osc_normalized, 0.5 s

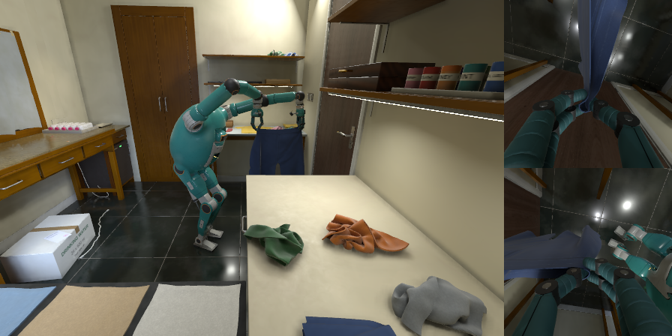R 395 101 1021, 1 1 -100, -82 -57 -1, 0, tips 0 -7 147, 12 1 146, -12 5 147. L 677 301 1016, 8 9 -99, -56 83 3, 0, tips 0 5 146, 12 -9 146, -12 -8 148. Base. Camera 915 -1475 1347, -31 88 -36, 94 34 1

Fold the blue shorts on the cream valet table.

[0.000, 0.000, 0.000, 0.000, 0.000, 0.000, 0.99, 0.000, 0.000, 0.000, 0.000, 0.000, 0.000, 0.000, 0.000, 0.000, 0.002, 0.002, 0.000, -0.009, -0.002, 0.007, 1.00, 0.000, 0.000, 0.000, 0.000, 0.000, 0.000, 0.000, 0.000, 0.000, -0.193, -0.532, 0.410]
